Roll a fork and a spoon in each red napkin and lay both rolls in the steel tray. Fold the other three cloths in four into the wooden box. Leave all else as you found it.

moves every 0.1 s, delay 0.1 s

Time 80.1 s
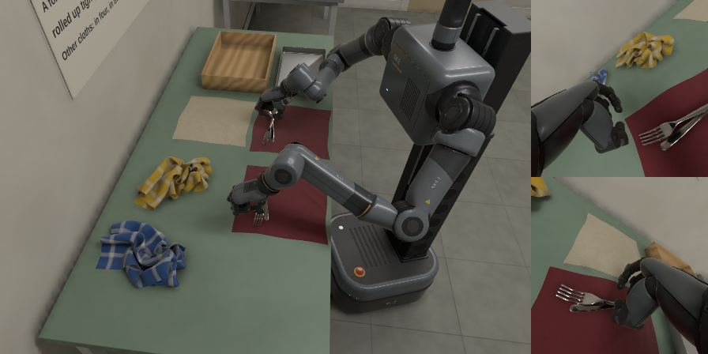C547 R505727538501600500414500550008t517529608i525563609m506544575r487540566e574702599 L487721426500600500600500492008t517471607i525437609m506456575r487460566e592707406

R501479500e500480501 L501479500e500480499
R501475500e499479500 L500475500e499478499
R500474500e499479500 L500475500e498478499
R500478500e500479500 L500478500e500479500
R500485500e502479501 L500484500e502481501
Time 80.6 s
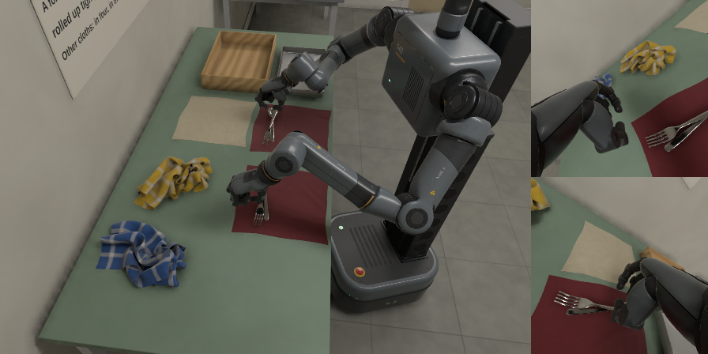C547 R505715538500600500414500550008t517529608i525563609m506544575r487540566e573691599 L487710426500600500600500492008t517471607i525437609m506456575r487460566e592695405

Re502487501 L500493500e502489501
hold
R500500500
hold
hold
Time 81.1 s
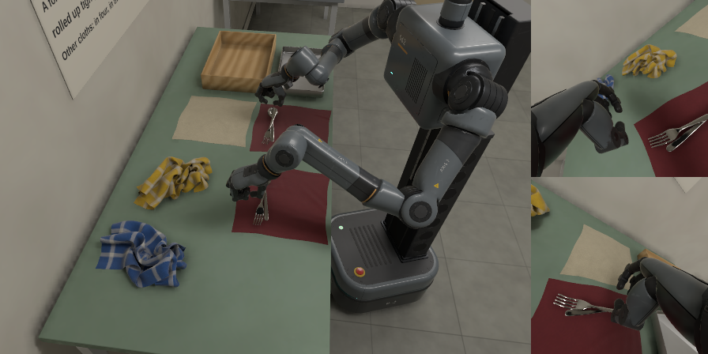C547 R505712538500600500414500550008t517529608i525563609m506544575r487540566e573687599 L487707426500600500600500492008t517471607i525437609m506456575r487460566e592692406

hold
Rt500497504i500505505m500500504
Rt500486512i501518514m500502521
Rt500472515i503533514m500523541
Rt500468510i503532507m500555542
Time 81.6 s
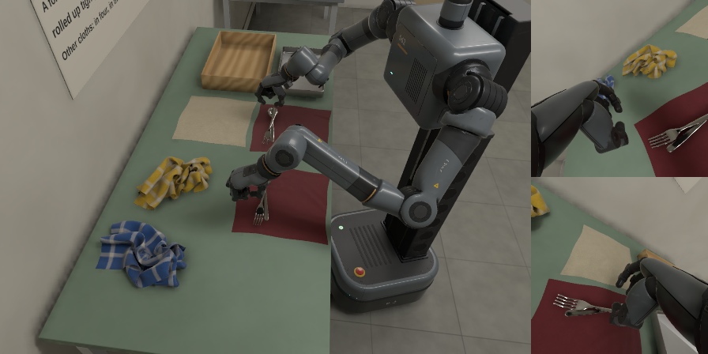C547 R505712538500600500414500550023t517520617i526576621m506544590r487540566e573687599 L487707426500600500600500492008t517471607i525437609m506456575r487460566e592692406

Rt500473502i502523500m500553526
Rm500536507
Rm500517499
Rm500508499
hold
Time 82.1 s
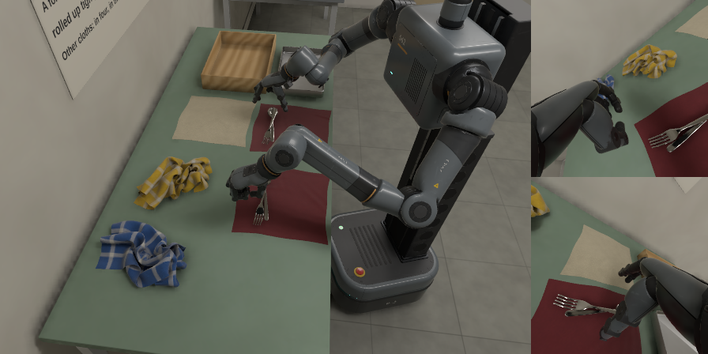C547 R505712538500600500414500550096t516488622i529606623m506606624r487540566e573687599 L487707426500600500600500492008t517471607i525437609m506456575r487460566e592692406

Lt500501502i500498503m500500501
Lt499508509i501488512m500499514
Lt499522515i502472516m500483536
Lt500533513i503464510m500459545
Lt501531505i503472501m500446531
Lt501520499m500455512
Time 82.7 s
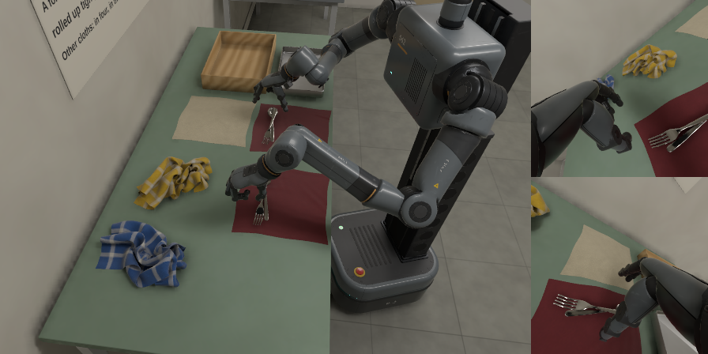C547 R505712538500600500414500550096t516488622i529606623m506607624r487540566e573687599 L487707426500600500600500492067t516499624i528401626m506429620r487460566e592692406

Lm500475501
hold
hold
R499500496500499501500t500507502i500499501m500498500 L500501500t500493501i500499500m500502500
R497501490500498501500t500513501i499493501m500492500 L499502499t500487501i500505500m500508500
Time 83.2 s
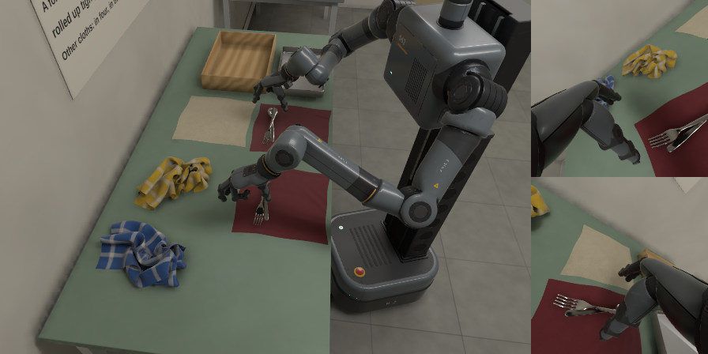C547 R505712537500600500414500550096t516488622i529606623m506607624r487540566e573687599 L487707426500600500600500492096t517512622i529398625m506394624r487460566e592692406

R496502484500497500500t500516501i499489501m500488500 L499504499500501500500t500484501i499511500m500513500
R495502480500496500500t500512500i499486500m500488500 L498505499t500486500i499511499m500513500
R494502479500495500500t500511500i499488500m500488500 L498506498t500486500i499510499m500513500
R494502479500495500500t500512500i499488500m500488500 L498505499t500487500i499511500m500512500
R494503479500495500500t500512500i499487500m500488500 L499505499500501500500t500487500i499513500m500512500
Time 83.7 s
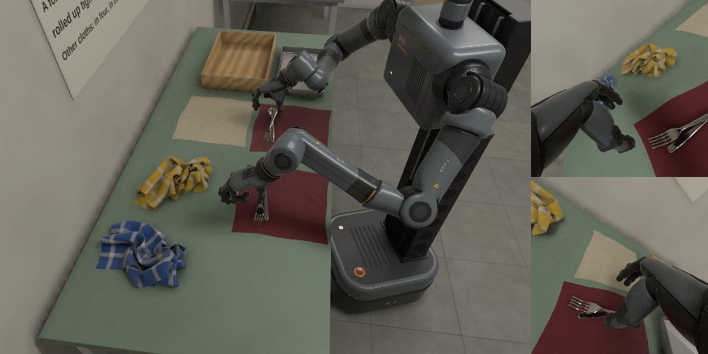C547 R502713528500600500410500544064t517508624i527588625m506589624r487540566e567689592 L486709425500600500600500491060t517489623i527413624m506412624r487460566e592692406

R494503479499495500500t500511500i499488500m500488500 L498505499t500489500i499512500m500512500
R495502479499495500500t500509500i499488500m500488500 L498505499t500492500i499512500m500512500
R495502479500495500500t500507500i500495500m500489500 L498504499500501500500t500501500i500501500m500501500
R495503479500495500500t500502500i500495500m500495500 L499505499t500496499i500502499m500502499r500500498
R494502478500495500500t500498500i500499500m500499500 L498505499t500498500i500503500m500504500r500500501
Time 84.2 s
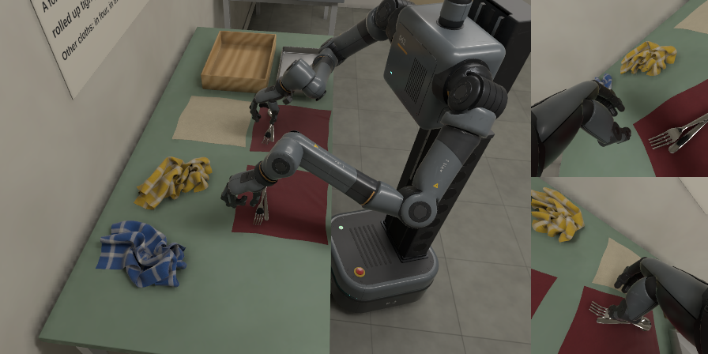C547 R500715518500600500407500536033t517523624i526572625m506572625r487540566e563690587 L485712425500600500599500489033t517477623i526428625m506427624r487460566e592693406

R494502479500495500500t500503499i500496499m500498499r500500499e488498488 L498505499500501500500t500499500i500502500m500502500r500500501
R494502479499496501500t500502500i500499500m500498500r500500501e489498489 L498504499t500496500i500504500m500503500r500500498
R495503479499496501500t500502500i500499500m500499500r500501500 L498505499t500501500i500499500m500499500r500500501
R495502479500495500500t501505499i500498500m500498500r500501498 L498505499t500498500i500501500m500502500r500501500
R495502479500495500500t501500500i500500501m500500501r500501500 L499505499500501500500t499501500r500500502
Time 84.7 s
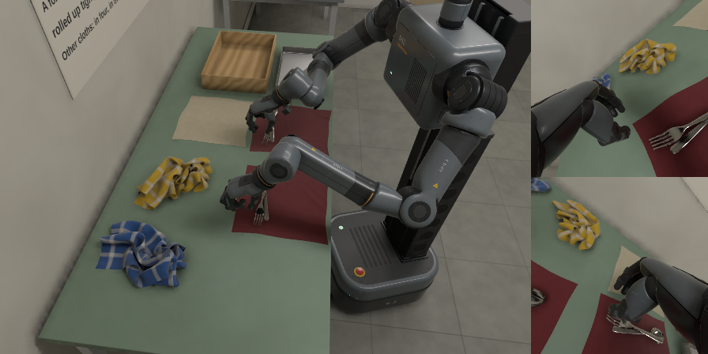C547 R496716505500600500404500527027t517525623i526569624m506569624r487540566e556690578 L484715424500600500599500488028t517475623i526430624m506429624r487460566e592693406

R494503479499495500500t500499500i500501500m500501500r500499501 L499505499t500498500m500501500r500499500
R494504480499495500500m500501500 L498506499t500494499i500503500m500502500r500500498
R495505481500495500500 L498508499500501500500t500501500i500500501m500500501r500501500
R495508484500496501500 L498510499i500499500r500500501
R495511485500497501500 L498513499
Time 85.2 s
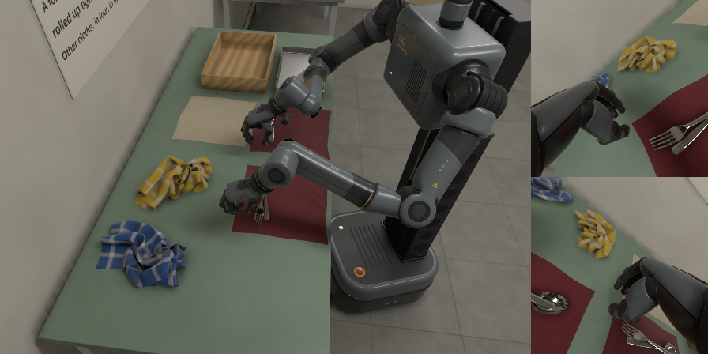C547 R493718495500600500402500519028t517525623i526569624m506569625r487540567e553690572 L483718423500600500599500487023t517472623i525432625m506431624r487460566e592693406

R496515488500498500500 L498515500
R496517490 L498517500
R497519492499499500500 L497519499
R497519492499498500500e500500497 L497519499
R497516494 L498516499
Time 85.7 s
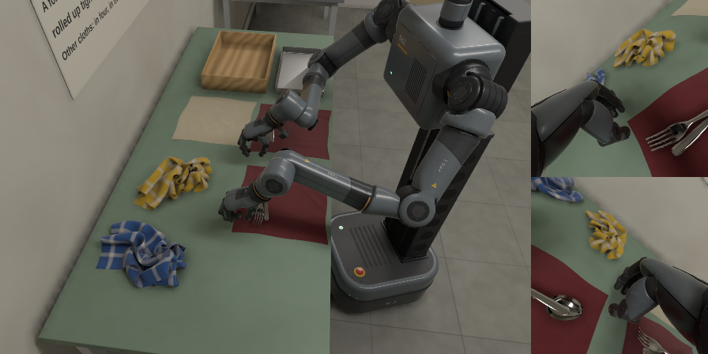C547 R491728488500600500401500515028t517525623i526569624m506569625r487540567e552691567 L482728423501600500599500486028t517475623i526431624m506431625r487460567e593694408

R498511496 L499511499
L500506500
R500501499
R500500500
hold
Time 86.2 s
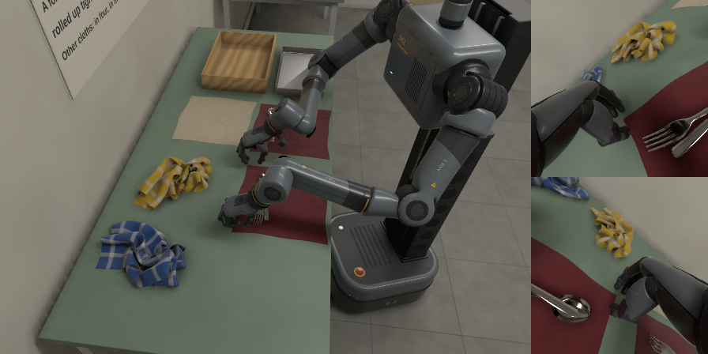C547 R490732486500600500401500514028t517525623i526569624m506569625r487540567e552691566 L481732423500600500599500486028t517475623i526431624m506431625r487460567e593695409

L500500500
R500501500 L500501500
R500503500 L500503500
R500505500 L501506500
R500507500 L501507501
R500508500 L501507501
R500508500 L500507500
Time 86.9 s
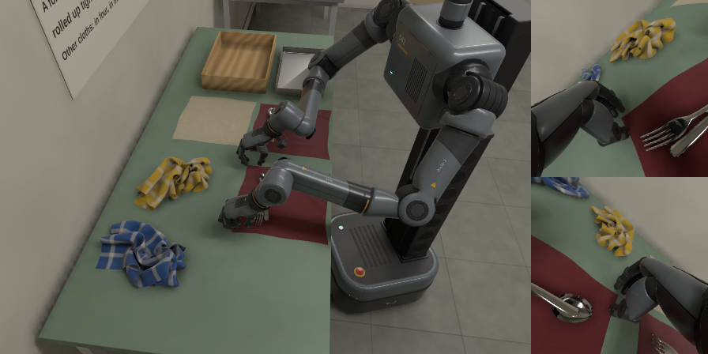C547 R490734486500600500401500514028t517525623i526569624m506569625r487540567e553692566 L482734423500600500599500486028t517475623i526431624m506431625r487460567e594695409

R500507499 L500507500
R500507499 L501507500
R501506500 L501506500
R501504500 L500504500
L500502501
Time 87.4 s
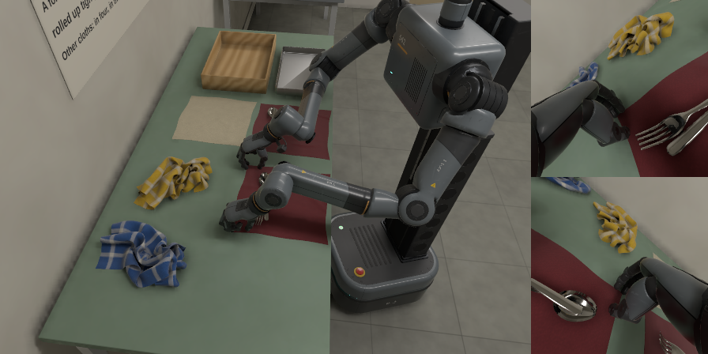C547 R490738486500600500401500514028t517525623i526569624m506569624r487540567e553693565 L482738423500600500599500486028t517475623i526431624m506431625r487460567e594696410

hold
Lm500500499
hold
Rt500499501
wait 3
Rt500498500 L499500500
Lt500501501
hold
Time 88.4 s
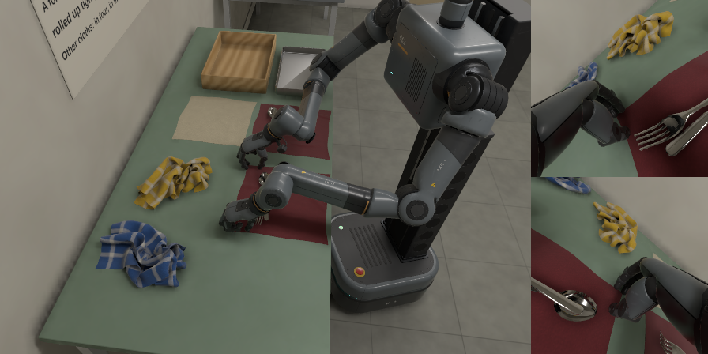C547 R490738486500600499401500514027t517525623i526569624m506569624r487540567e553693565 L482738423500600500599500486028t517476624i526431624m506431624r487460567e594696410

hold
L500502500
Rt500498500
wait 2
R501502500t500504500i500496500m500495500 L501502499t500494499i500504500m500504500
R502502500 L502502499
R503502500i500496500m500495500 L503502499i500504500m500504500
R503502500t500504500i500496500m500495500 L502502500t500496500i500504500m500504500
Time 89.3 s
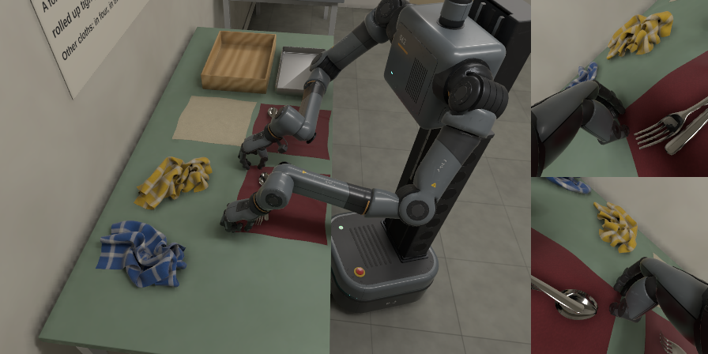C547 R491738486500600499401500514020t517528623i525565624m506564624r487540567e554693565 L483738423500600500599500486020t517471623i525435624m506435624r487460567e595696410

R502502500i500496500m500496500 L502502500i500504500m500504500
R502502500t500503500i500496500m500495500 L502502499t500497500i500504500m500504500
R503502500t500503500i500496500m500495500 L503502499t500497500i500504500m500504500
R503502500t500503500i500496500m500495500 L503502499t500497500i500504500m500504500
R502502500t500503500i500495500m500495500 L503502499t500497500i500504500m500504500
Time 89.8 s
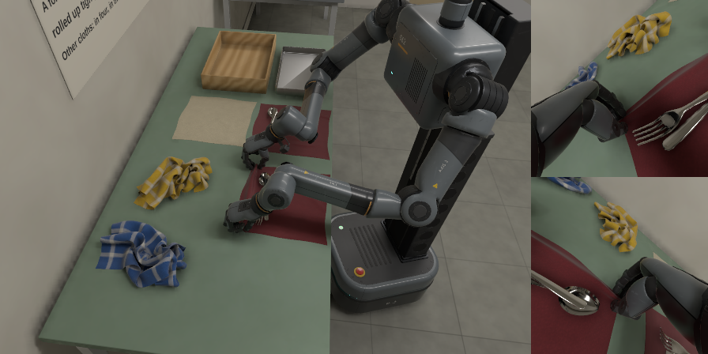C547 R492738486500600499401500514008t517533623i525559625m506556624r487540567e554693566 L484738423500600500599500486008t516465623i525441624m506441624r487460567e596697410

R502502500t500503500i500495500m500495500 Lt500497500i500505500m500504500
R503502500t500503500i500495500m500495500 L502502499t500497500i500505500m500504500
R503502500t500503500i500495500m500495500 L503502499500500500500t500497500i500505500m500504500
Rt500503501i499494500m500496501 Lt500497500i500505500m500505500
Rt500503500i499494499m500497500 Lt500497500i500505499m500505500
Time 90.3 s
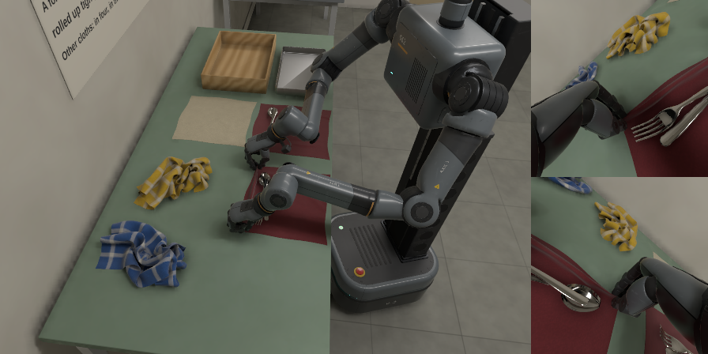C547 R493738486500600499401500514000t517537624i524552625m506549625r487540567e555693566 L485738423500600500599500486000t516462623i524447625m506447624r487460567e597697409

Rt500505500 Lt500496500i500506499m500505500
Rt500504499i500497499 Lt500495500m500504500
Rt501509497i500495498m500495497r500500499 Lt501494498m500503498
R501501500t502519493i499489496m500491495r500500497 L501501500500500500500t502483494i499511496m500508495r500500497
R501499500501500501500t503528488i499484494m500486492 L501499499500500501500t504473488i499516493m500513492
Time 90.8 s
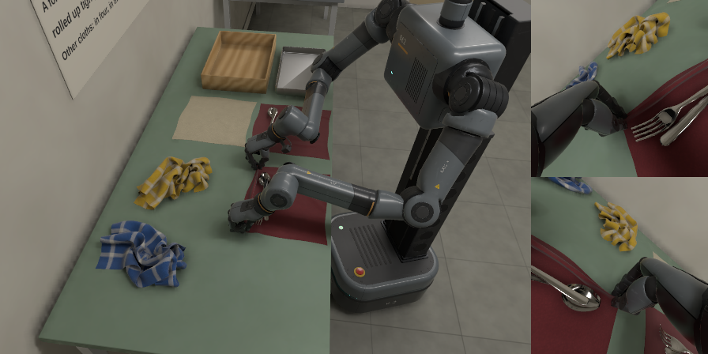C547 R493738486500600499401500514000t517538624i524551625m506548625r487540566e555693566 L485738423500600500599500486000t516461624i524448625m506451624r487459566e597697409

R501496500501500502500t503530487i499483493m500486492r500500497 L501496499501500502500t504469486i499518492m500514492r500500497
R502493500500499503500r500500497 L502493500501500503500r500500497
R502492501500500503500t504530486r500500497 L502491500500500503500r500500497
R503493501501500503500i499484493r500500497 L503492500500500503500r500500497
R504493500501500504500r500500497 L504493499501500504500r500500497
